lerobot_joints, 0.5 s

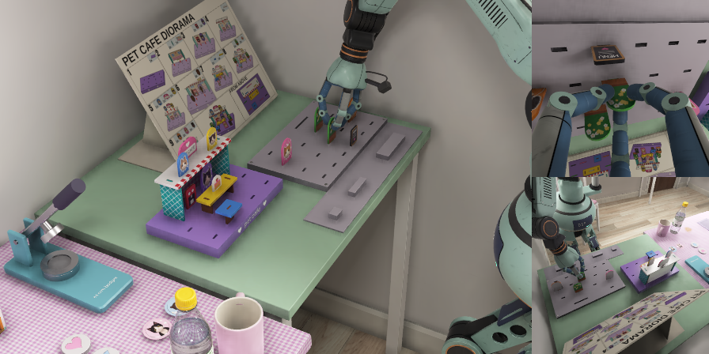R joints 35 38 97 35 43 -113, 450 -246 52, 18 24 -95, 60 74 30, 17, tips 0 -17 147, 15 9 147, -14 8 147. Torso joints 240. Base. Camera 16 1254 981, 31 -76 -57, -93 -35 -4
{"j1.pos": 35.1, "j2.pos": 38.0, "j3.pos": 96.7, "j4.pos": 34.9, "j5.pos": 42.5, "j6.pos": -113.0, "grip.pos": 12, "thumb_x.pos": 0.0, "thumb_y.pos": -16.7, "thumb_z.pos": 146.8, "index_x.pos": 14.6, "index_y.pos": 8.7, "index_z.pos": 146.9, "middle_x.pos": -14.3, "middle_y.pos": 8.1, "middle_z.pos": 147.1, "t1.pos": 240.0, "forward.pos": 0.0, "left.pos": 0.0, "turn_left.pos": 0.0}

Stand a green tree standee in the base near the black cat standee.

{"j1.pos": 34.8, "j2.pos": 38.1, "j3.pos": 96.5, "j4.pos": 34.8, "j5.pos": 42.5, "j6.pos": -112.7, "grip.pos": 0, "thumb_x.pos": 0.0, "thumb_y.pos": -6.5, "thumb_z.pos": 146.0, "index_x.pos": 5.9, "index_y.pos": 3.4, "index_z.pos": 146.2, "middle_x.pos": -9.8, "middle_y.pos": 5.1, "middle_z.pos": 146.4, "t1.pos": 240.0, "forward.pos": 0.0, "left.pos": 0.0, "turn_left.pos": 0.0}
